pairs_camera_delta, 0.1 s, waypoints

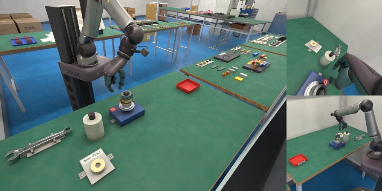R -120 -30 642, -3 82 57, -77 35 -54, 13, tips 15 27 124, 16 66 125, 6 43 74, -10 40 65, -21 39 59. Base. Camera 542, 4 -81 -58

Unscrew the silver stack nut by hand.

position x=+38 y=-20 z=+31 rotation rx=+0.2 ry=+13.1 rz=+9.6 grip=+3 thumb thumb_x=+0 thumb_y=-2 thumb_z=+0 index index_x=+0 index_y=+2 index_z=+0 middle middle_x=+0 middle_y=+0 middle_z=+1 ring ring_x=+1 ring_y=+0 ring_z=+1 little little_x=+0 little_y=+0 little_z=+1 | base forward=+0 left=+0 turn_left=+0.0
